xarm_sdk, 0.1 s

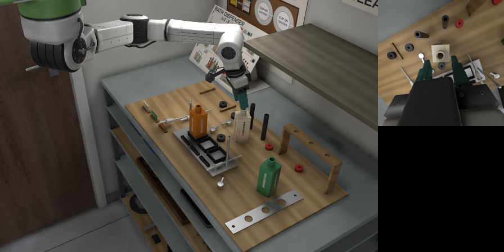R 896 -55 187, 25 -7 -97, -26 -97 0, 44. Base. Camera 154 -934 950, 41 68 -61, 86 -51 0
arm.set_servo_cartesian([895.9, -55.4, 186.7, -180.0, -15.0, -14.9])
arm.set_gripper_position(398)
base.move(0.0, 0.0, 0.0)

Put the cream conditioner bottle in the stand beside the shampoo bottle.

arm.set_servo_cartesian([897.1, -55.4, 182.9, -180.0, -15.0, -14.8])
base.move(0.1, 0.0, 0.0)
